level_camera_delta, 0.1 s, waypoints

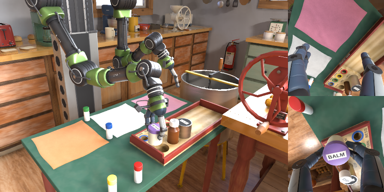R 53 463 697, 0 100 0, -43 0 90, 48, tips 0 -33 145, 12 32 146, -12 32 146. L 120 420 1109, 0 100 0, 96 0 -29, 126, tips 0 75 145, 12 -74 147, -12 -74 147. Base. Camera 582, 1 41 91, 100 -2 0

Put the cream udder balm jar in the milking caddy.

R521506508500505500485t500515497i500487497m500487497 L500500500 B500500500
